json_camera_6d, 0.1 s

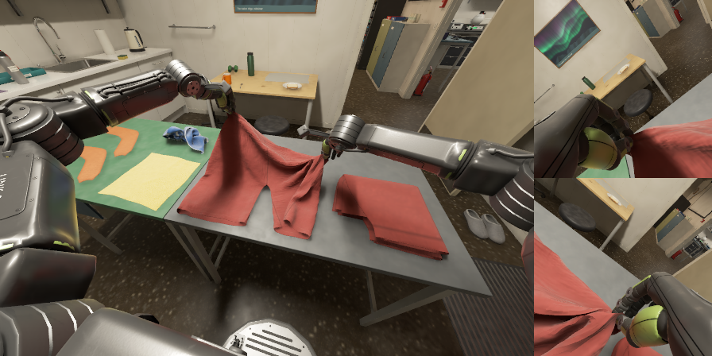R 207 -75 633, 5 59 81, 25 -79 56, 0, tips 14 49 121, 23 57 125, 4 57 126, -12 51 122, -28 53 110. L -137 -245 654, 12 45 88, -32 86 -40, 0, tips 18 -47 121, 23 -59 126, 3 -51 123, -12 -50 122, -28 -52 109. Base. Head 15 44. Camera 1331, 0 -72 -69
{"right": {"position": [0.207, -0.075, 0.633], "rotation": [-0.967, -0.175, 0.183, 0.249, -0.788, 0.563], "gripper": 0.000, "thumb": [0.014, 0.049, 0.121], "index": [0.023, 0.057, 0.125], "middle": [0.004, 0.057, 0.126], "ring": [-0.012, 0.051, 0.122], "little": [-0.028, 0.053, 0.110]}, "left": {"position": [-0.137, -0.245, 0.654], "rotation": [0.940, 0.234, -0.248, -0.320, 0.860, -0.397], "gripper": 0.000, "thumb": [0.018, -0.047, 0.121], "index": [0.023, -0.059, 0.126], "middle": [0.003, -0.051, 0.123], "ring": [-0.012, -0.050, 0.122], "little": [-0.028, -0.052, 0.109]}, "base": [0.000, 0.000, 0.000], "head": [0.262, 0.763]}

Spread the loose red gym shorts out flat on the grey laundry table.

{"right": {"position": [0.207, -0.076, 0.633], "rotation": [-0.967, -0.175, 0.183, 0.249, -0.789, 0.562], "gripper": 0.000, "thumb": [0.020, 0.078, 0.102], "index": [0.019, 0.034, 0.115], "middle": [0.005, 0.045, 0.120], "ring": [-0.012, 0.051, 0.122], "little": [-0.028, 0.053, 0.110]}, "left": {"position": [-0.137, -0.245, 0.654], "rotation": [0.940, 0.234, -0.248, -0.320, 0.860, -0.397], "gripper": 0.000, "thumb": [0.021, -0.078, 0.102], "index": [0.019, -0.033, 0.114], "middle": [0.005, -0.045, 0.119], "ring": [-0.012, -0.050, 0.122], "little": [-0.028, -0.052, 0.109]}, "base": [0.000, 0.000, 0.000], "head": [0.262, 0.763]}
